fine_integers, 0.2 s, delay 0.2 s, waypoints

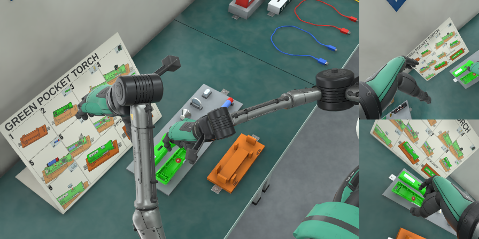R 529 69 74, 0 1 -100, 99 13 0, 39, tips 15 10 125, 15 84 126, 6 43 74, -10 40 67, -21 39 60. L 548 258 374, 0 0 -100, -100 0 0, 96, tips 15 12 123, 21 -106 124, 4 -106 125, -12 -107 122, -28 -104 102. Camera 47 624 1157, 41 -47 -79, -75 -66 1
52905,6908,7404,-20658,-23621,-55,3873,1525,970,12461,1539,8382,12552,632,4303,7426,-978,4012,6651,-2149,3909,5992,54799,25760,37366,22199,-22199,-68,9600,1513,1202,12308,2107,-10567,12423,402,-10620,12530,-1249,-10691,12154,-2806,-10446,10216

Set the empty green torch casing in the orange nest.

53654,7572,5904,-20754,-23522,-90,3228,1525,1370,12461,1539,7882,12552,631,4295,7427,-984,3946,6606,-2130,3909,6003,54839,25738,37450,22215,-22205,-12,9600,1513,1202,12308,2107,-10567,12423,402,-10620,12530,-1249,-10691,12154,-2806,-10446,10216
